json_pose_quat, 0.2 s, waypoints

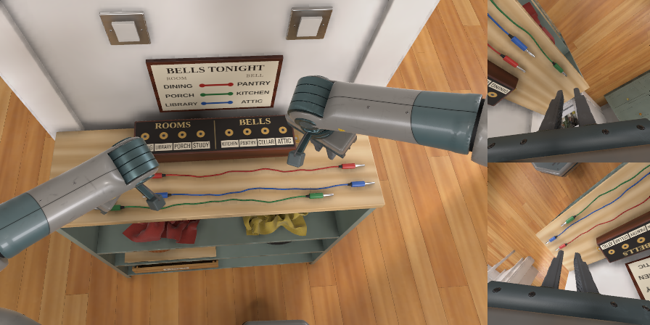R 586 -33 214, 16 -32 -93, 67 73 -14, 24. L 513 475 141, 10 48 -87, -90 42 13, 24. Base. Camera 203 196 957, 43 -5 -90, -3 -100 4
{"right": {"position": [0.586, -0.033, 0.214], "rotation": [0.132, 0.346, 0.920, -0.126], "gripper": 0.024}, "left": {"position": [0.513, 0.475, 0.141], "rotation": [0.176, -0.505, 0.825, 0.184], "gripper": 0.024}, "base": [0.000, 0.000, 0.000]}

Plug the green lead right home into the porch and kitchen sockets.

{"right": {"position": [0.574, -0.038, 0.182], "rotation": [0.161, 0.424, 0.878, -0.154]}, "left": {"position": [0.519, 0.477, 0.123], "rotation": [0.191, -0.548, 0.790, 0.197]}}
